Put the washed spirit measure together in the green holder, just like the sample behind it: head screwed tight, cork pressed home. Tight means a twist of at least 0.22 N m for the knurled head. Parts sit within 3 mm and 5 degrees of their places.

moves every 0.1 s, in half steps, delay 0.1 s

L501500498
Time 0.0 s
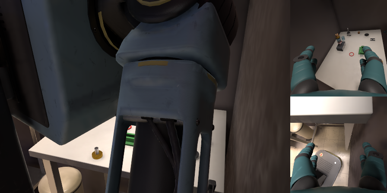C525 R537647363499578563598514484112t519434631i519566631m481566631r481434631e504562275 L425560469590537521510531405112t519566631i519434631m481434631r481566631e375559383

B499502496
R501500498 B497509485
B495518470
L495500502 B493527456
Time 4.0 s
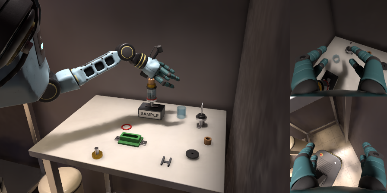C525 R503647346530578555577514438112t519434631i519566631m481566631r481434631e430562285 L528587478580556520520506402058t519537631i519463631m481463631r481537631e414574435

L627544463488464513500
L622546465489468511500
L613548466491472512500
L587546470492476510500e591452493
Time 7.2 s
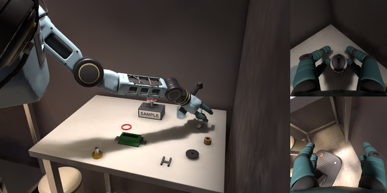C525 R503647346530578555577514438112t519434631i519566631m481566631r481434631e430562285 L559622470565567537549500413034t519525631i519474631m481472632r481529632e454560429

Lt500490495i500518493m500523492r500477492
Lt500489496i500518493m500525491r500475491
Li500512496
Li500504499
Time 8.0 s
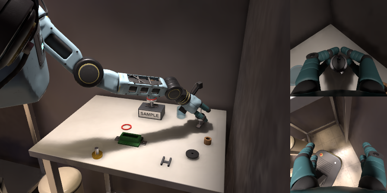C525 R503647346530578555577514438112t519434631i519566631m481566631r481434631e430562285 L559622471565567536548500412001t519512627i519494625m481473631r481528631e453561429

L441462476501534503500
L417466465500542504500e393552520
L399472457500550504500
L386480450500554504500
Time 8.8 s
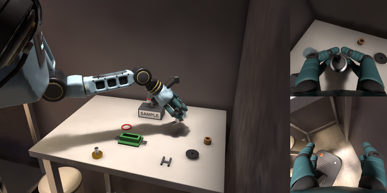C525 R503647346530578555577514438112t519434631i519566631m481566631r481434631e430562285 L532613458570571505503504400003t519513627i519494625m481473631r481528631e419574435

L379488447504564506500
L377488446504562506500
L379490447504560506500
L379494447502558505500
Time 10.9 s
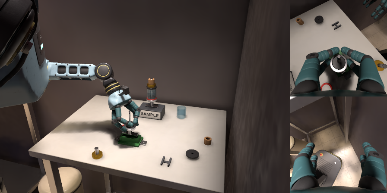C525 R502647346530578555577514438112t519434631i519566631m481566631r481434631e430562285 L486615437547576456426507434003t519513627i519494625m481473631r481528631e385562454

L502504501488498504500
L505502509477498508500
L509502510475498507500
L508500507483498504500
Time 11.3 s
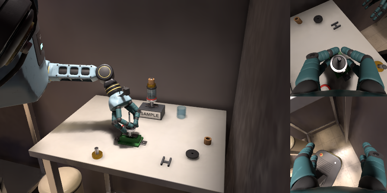C525 R502647346530578555577514438112t519434631i519566631m481566631r481434631e430562285 L486616437546575452426502433003t519513627i519494625m481473631r481528631e387563455

L503502503490498494500
L495502502494498487500
L492506503495500485500m500523492
L492508503498500488500r500475492
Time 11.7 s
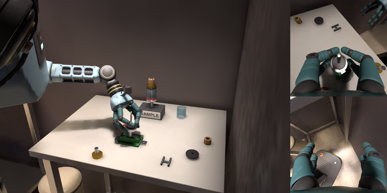C525 R502647346530578555577514438112t519434631i519566631m481566631r481434631e430562285 L487617438547570446426497432003t519513627i519494625m481474631r481528631e388563454

L497512503
L497516501
L500516500
L500516500
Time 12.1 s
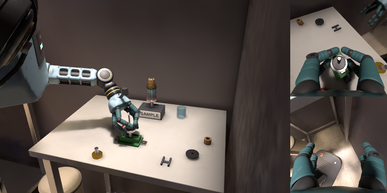C525 R502647346530578555577514438112t519434631i519566631m481566631r481434631e430562285 L486619438550567445426500433003t519513627i519494625m481473631r481528631e386563453

L500512500
hold
L500502500500500500500
hold
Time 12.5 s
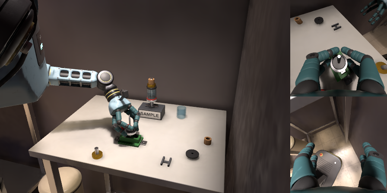C525 R502647346530578555577514438112t519434631i519566631m481566631r481434631e430562285 L486621438550567445426500433003t519513627i519494625m481473631r481528631e387564452

hold
L499500502i500499500
Lt500505502i500492502m500515495r500483495
Lt500516504i500479505m500501499r500498499
Lt500523504i500471506m500490500r500508500
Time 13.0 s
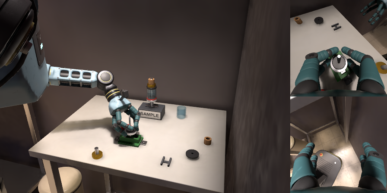C525 R502647346530578555577514438112t519434631i519566631m481566631r481434631e430562285 L486620438550567445426500433009t519516628i519490626m481473631r481529631e387564452

Lt500519502i500475504m500489500r500509500
Lm500489501r500509501
Lt500504500m500495500r500505500
Lr500502500
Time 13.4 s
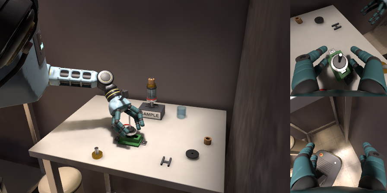C525 R502647346530578555577514438112t519434631i519566631m481566631r481434631e430562285 L486621439550567445426500433057t519537631i519464631m481463631r481537631e387564452

hold
Lr500499500
L501498498
hold
hold
L501500498
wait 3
L498480499499496497500t500496500i500505500m500505500r500495500
L498456499497492497500t500486498i500522496m500522496r500478496
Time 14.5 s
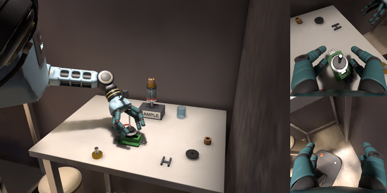C525 R502647346530578555577514438112t519434631i519566631m481566631r481434631e430562285 L486621438550567445426500433059t519538631i519463631m481462631r481538631e387564452

L497424501494484493500t500494499i500508499m500508499r500492499
L497400507491478490500t500501500i500498500m500498500r500502500
L491396522488472487500i500491502m500491502
L485406543485468483500t500504501r500507501
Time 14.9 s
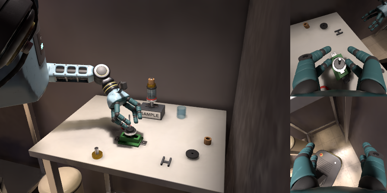C525 R503647346530578555577514438112t519434631i519566631m481566631r481434631e430562285 L486610439556564447432500427041t519530630i519473630m481472630r481527630e382562452

L475430572484464481500
L469456598485462479500
L466488605487460480500
L467518599489460478500
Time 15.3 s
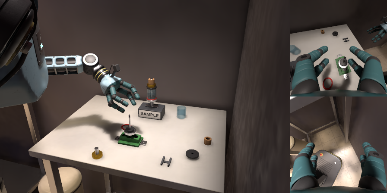C525 R502647346530578555577514438112t519434631i519566631m481566631r481434631e430562285 L484598447570555454445500417051t519534631i519467631m481466631r481533631e373558448

L473552578489460478500
L478582554492460477500
L485606531494462478500
L491618512495464481500
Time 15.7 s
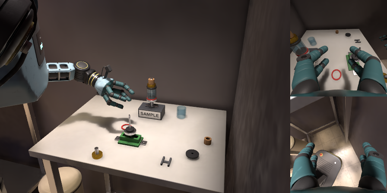C525 R502647346530578555577514438112t519434631i519566631m481566631r481434631e430562285 L478603464586541470467500406051t519534631i519467631m481466631r481534631e371561438

L496608500496470483500
L498586495498476488500
L500554496499484493500
L499526497
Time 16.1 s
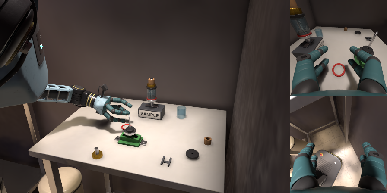C525 R502647346530578555577514438112t519434631i519566631m481566631r481434631e430562285 L477620466594530485484500401051t519534631i519467631m481466631r481534631e379568425

hold
hold
hold
hold
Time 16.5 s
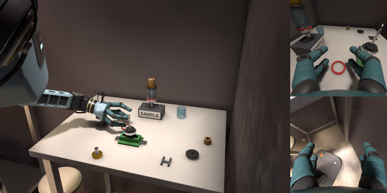C525 R502647346530578555577514438112t519434631i519566631m481566631r481434631e430562285 L477623465595529488488500401051t519534631i519467631m481466631r481534631e381569423

hold
L501516498
L501530498
L501538498
L500534500
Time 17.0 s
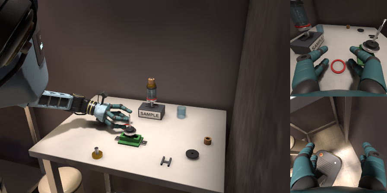C525 R502647346530578555577514438112t519434631i519566631m481566631r481434631e430562285 L477626465595529488488500401051t519534631i519467631m481466631r481534631e382569423

L500522500
hold
hold
Lt500495500i500505500m500505500r500495500
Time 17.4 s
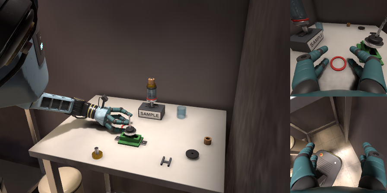C525 R502647346530578555577514438112t519434631i519566631m481566631r481434631e430562285 L477629465595529488488500401051t519534631i519467631m481466631r481534631e385570424

hold
Lt500495500i500505500r500495500
Lt500495500i500505500m500505500r500495500
Lt500495500i500505500m500505500r500495500
